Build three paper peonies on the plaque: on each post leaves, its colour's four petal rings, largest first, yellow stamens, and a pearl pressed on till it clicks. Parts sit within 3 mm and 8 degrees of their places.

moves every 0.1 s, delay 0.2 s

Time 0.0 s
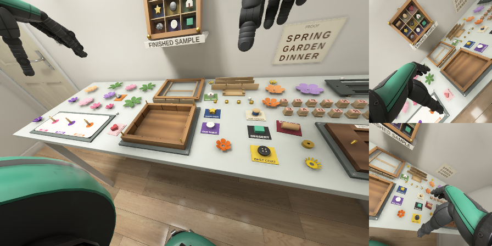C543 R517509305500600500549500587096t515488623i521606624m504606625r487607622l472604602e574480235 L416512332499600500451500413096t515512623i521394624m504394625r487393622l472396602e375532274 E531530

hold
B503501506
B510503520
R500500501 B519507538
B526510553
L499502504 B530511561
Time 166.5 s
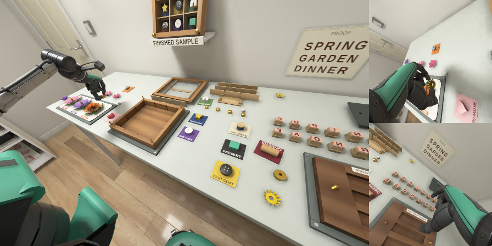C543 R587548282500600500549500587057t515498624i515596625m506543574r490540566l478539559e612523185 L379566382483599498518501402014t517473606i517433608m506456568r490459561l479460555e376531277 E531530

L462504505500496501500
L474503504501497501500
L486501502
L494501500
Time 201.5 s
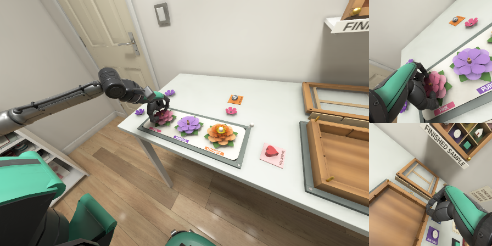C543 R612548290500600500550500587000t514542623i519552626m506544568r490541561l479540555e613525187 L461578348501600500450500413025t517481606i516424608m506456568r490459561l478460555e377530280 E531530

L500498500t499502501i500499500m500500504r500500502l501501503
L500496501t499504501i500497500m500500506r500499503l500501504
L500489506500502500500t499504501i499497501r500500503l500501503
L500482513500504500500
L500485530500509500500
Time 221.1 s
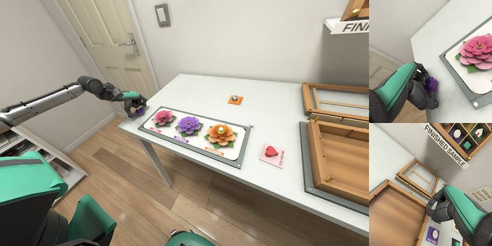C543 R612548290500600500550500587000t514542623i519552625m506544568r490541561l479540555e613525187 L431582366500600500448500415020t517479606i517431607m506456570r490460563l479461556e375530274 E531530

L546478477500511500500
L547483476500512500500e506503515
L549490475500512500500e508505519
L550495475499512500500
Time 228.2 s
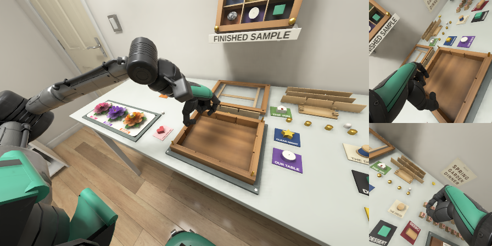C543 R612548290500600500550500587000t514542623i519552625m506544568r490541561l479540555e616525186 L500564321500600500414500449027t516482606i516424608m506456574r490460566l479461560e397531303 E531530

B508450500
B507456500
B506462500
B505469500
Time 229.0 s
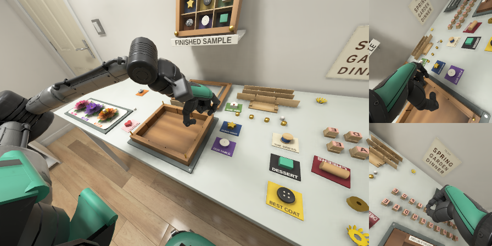C543 R612548290500600500550500587000t514542623i519552625m506544568r490541561l479540555e613525187 L500564322500600500414500449027t516482606i516424608m506456574r490460566l479461560e394531304 E531530

hold
hold
hold
hold
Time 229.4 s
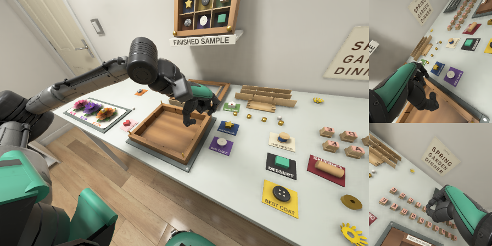C543 R612548290500600500550500587000t514542623i519552625m506544568r490541561l479540555e613525187 L500564322500600500414500449027t516482606i516424608m506456574r490460566l479461560e395531304 E531530

hold
hold
L511500495t500499500i500501499
L524500489t500498500i500503499m500500499r500500498l500499498
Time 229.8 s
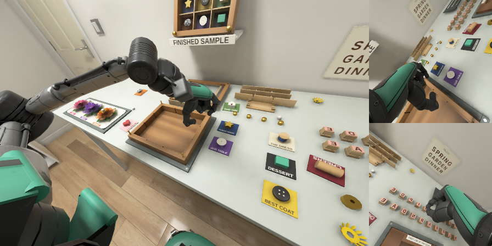C543 R612548290500600500550500587000t514542623i519552625m506544568r490541561l479540555e613525187 L500564322500600500414500449027t516482606i516424608m506456574r490460566l479461560e395531304 E531530

L536500481i500501500m500500501r499500500l500499500
L543501476i500502500m500500499r500500499l500500499
L545503472500501500500i500500501m500500501r500500501l500500501e551496527
L544504469t501500500
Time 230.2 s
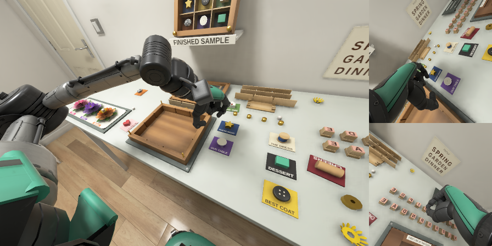C543 R612548290500600500550500587000t514542623i519552625m506544568r490541561l479540555e613525187 L511564316500600500414500449024t516481606i516426607m506457574r490460565l479461559e409531315 E531530

L541505466i500499500
L539506463
L537506462
L536506460e556496504
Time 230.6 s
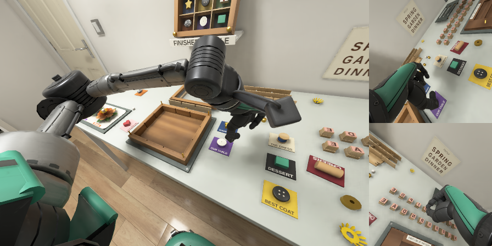C543 R612548290500600500550500587000t514542623i519552625m506544568r490541561l479540555e613525187 L530567303500600499413499450024t517480606i516426608m506457574r490460566l478461560e432530323 E531530

L534506458e557495499
L532505457501501499500e555496495
L529507456e554499490
L528509455e552500486
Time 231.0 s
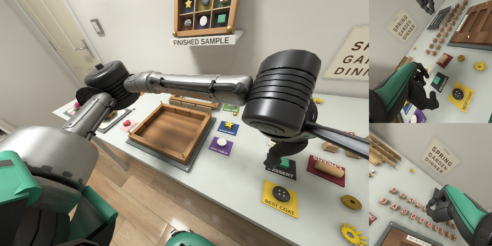C543 R612548290500600500550500587000t514542623i519552625m506544568r490541561l479540555e613525187 L545569285500600500413500450024t517480606i516426608m506457574r490460566l478461560e457529323 E531530

L525511455e550501482
L522511458e544502481
L515513471e529504486
L508514484
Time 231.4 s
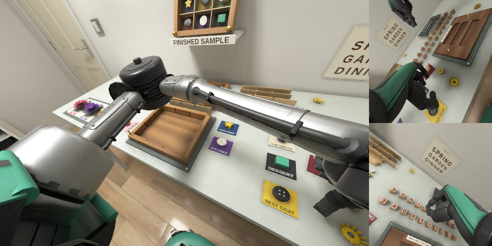C543 R612548290500600500550500587000t514542623i519552625m506544568r490541561l479540555e613525187 L556573266500600500413500451024t517480606i516426608m506457574r490460566l478461560e478529316 E531530

L502511493
L500506497499501500500
hold
L500500500500500500500
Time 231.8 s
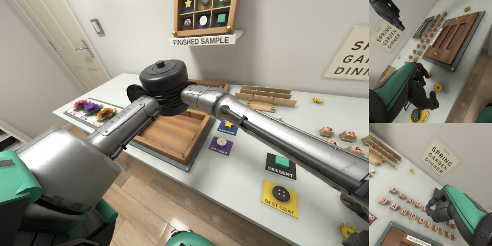C543 R612548290500600500550500587000t514542623i519552625m506544568r490541561l479540555e613525187 L560578259500600500413500451024t517480606i516426608m506457574r490460566l478461560e482531314 E531530

L500499500
hold
hold
hold
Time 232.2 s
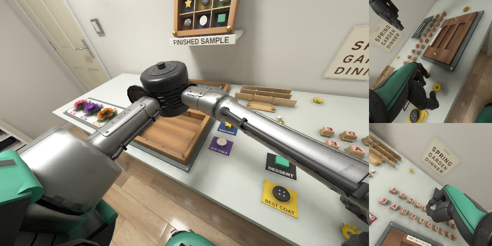C543 R612548290500600500550500587000t514542623i519552625m506544568r490541561l479540555e613525187 L560578259500600500413500451024t517480606i516426608m506457574r490460566l478461560e482531314 E531530

L499504499500501500500
L498508497500502500500
L497511497500502500500
L498512498500502500500
L499512499
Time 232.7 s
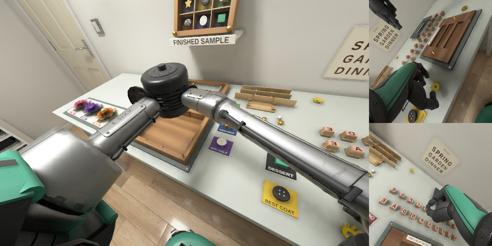C543 R612548290500600500550500587000t514542623i519552625m506544568r490541561l479540555e613525187 L559581259500600500412500453024t517480606i516426608m506457574r490460566l478461560e482532314 E531530

L500509500
L500504500
hold
hold
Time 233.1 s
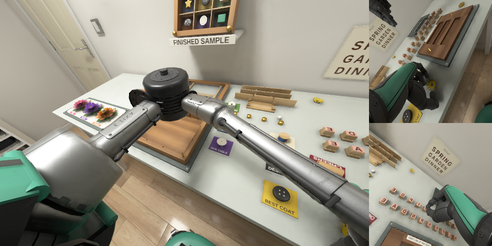C543 R612548290500600500550500587000t514542623i519552625m506544568r490541561l479540555e613525187 L559585258500600500411500454024t517480606i516426608m506457574r490460566l478461560e482534314 E531530

Lt500498500i500503500
Lt501492500i501508500
Lt501489500i502511500
Li501505500
Lt500497500i499500500
Lt499503499i500502499m500500499r500500499l501500499
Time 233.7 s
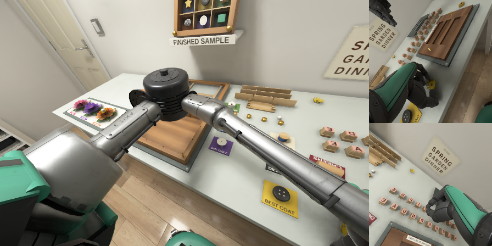C543 R612548290500600500550500587000t514542623i519552625m506544568r490541561l479540555e613525187 L559585258500600500411500454014t517474607i518433608m506457574r490460566l478461560e482534314 E531530

L500499501m500500497r500500497l501500498
L499488502t500502499i501505499l500500497
L496475506500499500500m500500497r500500497
Ri500496499 L490470519500497500500t500498500m500500497r500499498l500500498e483484509
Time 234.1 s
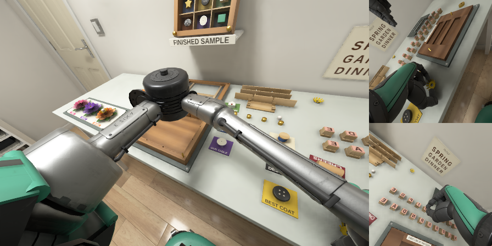C543 R612548290500600500550500587000t514542623i519552625m506544568r490541561l479540555e613525187 L559585259500600500411500454015t517476606i518434607m506456572r490460564l479461558e481533314 E531530

L484472532500495500500r500499498l500499498
L479478542500493500500m500500498
Ri500497499 L475483546500492500500
L474487547500492500500
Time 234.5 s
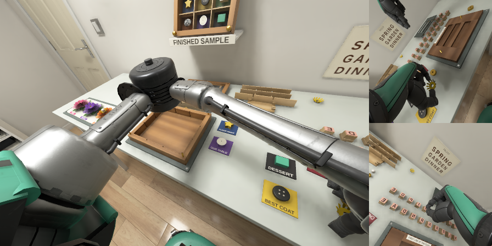C543 R612548290500600500550500587000t514542623i518552626m506544568r490541561l479540555e613525187 L554573268501600500414500449014t517475607i518435608m506456569r490459561l478460555e470528319 E531530

L473489546500493501500e453497510
L472494546500492501500e453497506
L470497546500492500500
L469500546500492500500
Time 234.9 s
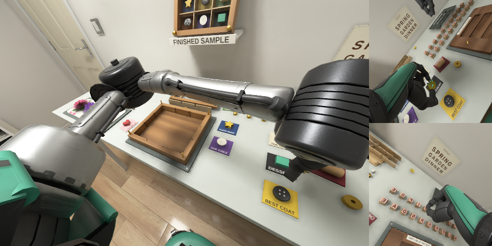C543 R612548290500600500550500587000t513542623i518552626m506544568r490541561l479540555e613525187 L543568288500600500420500440014t517475607i518435608m506456568r490459561l478460555e450528324 E531530

L468501545500491501500
L467500544500491501500
L466499543501491500500e456499490
L465499542501491500500
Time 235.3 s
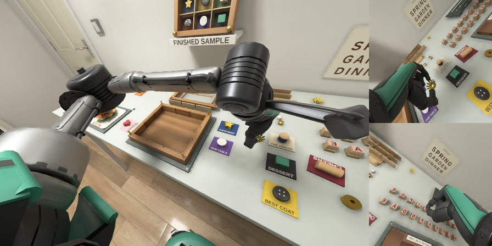C543 R612548290500600500550500587000t513542623i518552626m506544568r490541561l479540555e613525187 L531568306500600499427500431014t517475607i518435608m506456568r490459561l478460555e434530323 E531530

L463499541500491500500
L462500540500491500500
L461500539500491501500
L460500537500491501500
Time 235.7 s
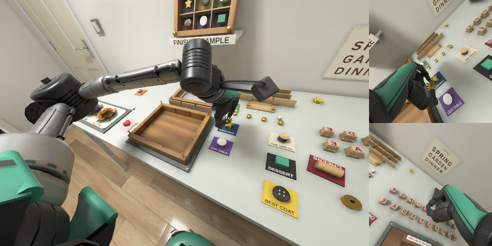C543 R612548290500600500550500587000t513542623i518552626m506544568r490541561l479540555e613525187 L514568326501600500438500421014t517475607i518435608m506456568r490459561l478460555e411531316 E531530

L459500536501491500500
L458499535501491500500
L456499534500491500500
L455499532500490500500
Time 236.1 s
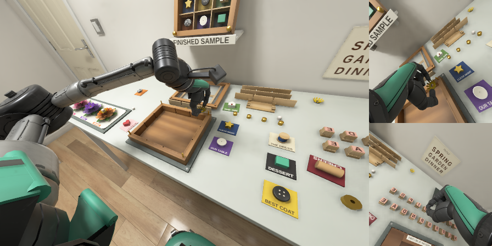C543 R612548290500600500550500587000t513542623i518552626m506544568r490541561l479540555e613525187 L496568342500600500449500414014t517475607i518435608m506456568r490459561l478460555e398532307 E531530

L454500530500490500500
L453500529500491500500
L452500528500491500500
L452499525500490500500
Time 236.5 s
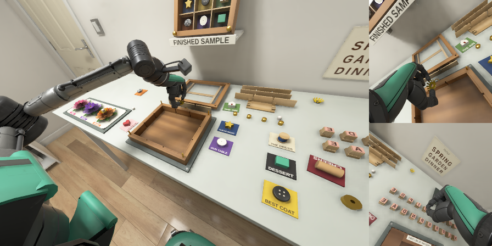C543 R612548290500600500550500587000t513542623i518552626m506544568r490541561l479540555e613525187 L477568356500600500462500407014t517475607i518435608m506456568r490459561l478460555e388532298 E531530

L451500524501490501500
L450500522501491501500
L449500521500491500500e488500482
L448500519500491500500e489501483
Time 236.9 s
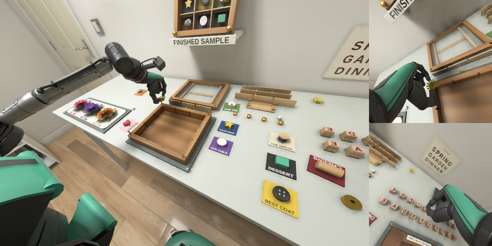C543 R612548290500600500550500587000t513542623i518552626m506544568r490541561l479540555e613525187 L456568367500600500475500403014t517475607i518435608m506456568r490459561l478460555e382531289 E531530

Ri501498499 L447500517500491500500e491502484
Rt501502499 L447499515500491500500e492501485
Ri500498499 L447501513500491500500
L447500512501491500500
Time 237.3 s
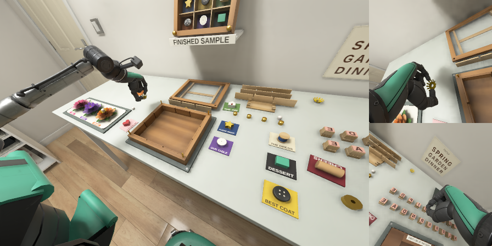C543 R612548290500600500550500587000t514542623i519552625m506544568r490541561l479540555e613525187 L433568374500600500488500401014t517475607i518435608m506456568r490459561l478460555e378531282 E531530

L446501511500491501500
L446500510500491500500
Rt501495500i500502500m500500506r500499505l500499504 L446499508500491500500
Rt501496500i500501500m500500503r500500503l500499503 L445499506500491500500
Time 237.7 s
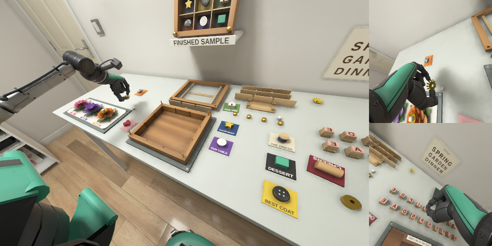C543 R612548290500600500550500587000t514541623i518552625m506544568r490541561l479540555e613525187 L411569380500600499501499400014t517475607i518435608m506456568r490459561l478460555e376531277 E531530

Rm500500501r500500501l501500501 L445500504501491501500e498502495
Rt501509497i501490496m500500498r500501498l501501498 L445501503501491501500e498503495
Rt502520492i503479490m500500497r500500497 L445501502500492500500e499502497
Rt503523489i504477487m500500497r500500497l500500498 L446499501500492500500e500500500
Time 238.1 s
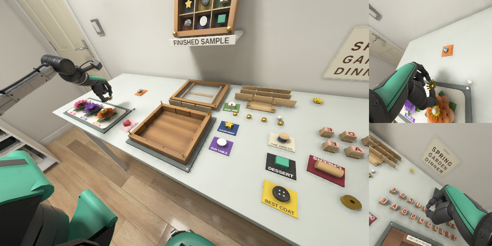C543 R612548290500600500550500587000t514538623i518553625m506543571r490541563l479540557e613525187 L387568382500600500515500401014t517475607i518435608m506456568r490459561l478460555e375531274 E531530

Rt502514494i502486493m500500497r500500497l500500498 L449501499500493501500
Rt503504498i502495498m500500497r500500497l500500498 L460500500501494501500
Rt502495501i501504501m500500497l500501498 L473499500501496500500
Ri501504502m500500497r500501498l500501498 L487500499500498500500
